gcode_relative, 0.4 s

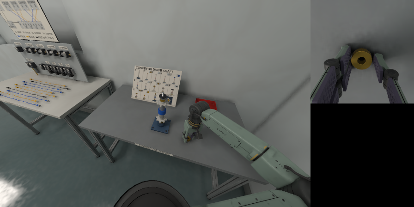R 583 -240 21, 0 0 -100, 6 -100 0, 36. Base. Camera 241 -6 604, 76 -5 -65, -7 -100 0

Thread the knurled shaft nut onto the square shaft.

G91 G1 X0.3 Y0.5 Z15.0 A0.0 B0.0 C0.0 S20.2
